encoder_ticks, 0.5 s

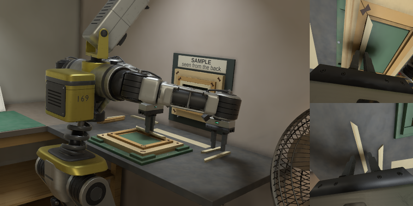R joints 78 55 -84 96 82 -87 -141, 463 -283 907, 0 -1 -100, -4 100 -1, 37. L joints 93 16 -99 110 -90 83 5, 342 5 931, 0 2 -100, -100 -1 0, 14. Torso joints 415. Base. Camera -720 -1091 1339, 69 70 -19, 72 -69 7
2935,2676,1097,3144,2987,1054,441,37,3105,2231,926,3303,1022,2994,2102,14,415,0,0,2048

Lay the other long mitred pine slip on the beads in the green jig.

2901,2670,1087,3134,2963,1090,440,0,3091,2230,918,3302,1004,2978,2104,0,415,0,0,2048
